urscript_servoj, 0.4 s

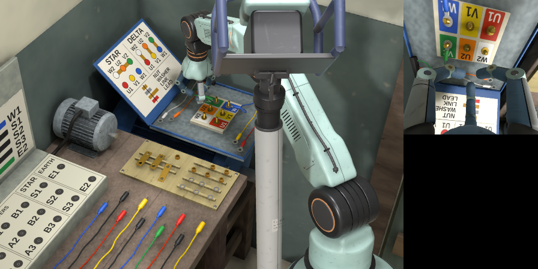R joints -9 41 61 -2 67 -102, 607 97 65, 1 -1 -100, -36 93 -1, 23, tips 0 -19 133, 17 10 132, -17 10 133. Torso joints 166. Base. Camera -847 685 1344, 68 -28 -67, -37 -93 2
servoj([-0.1593, 0.7108, 1.0643, -0.0405, 1.1709, -1.7716])
rq_move(214)
set_thumb([0.000, -0.019, 0.133])
set_index([0.017, 0.010, 0.132])
set_middle([-0.017, 0.010, 0.133])
set_torso([0.166])
set_base([0.000, 0.000, 0.0000])

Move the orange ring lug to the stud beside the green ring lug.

servoj([-0.2393, 0.7236, 1.0594, -0.0536, 1.1687, -1.4162])
rq_move(213)
set_index([0.017, 0.010, 0.133])
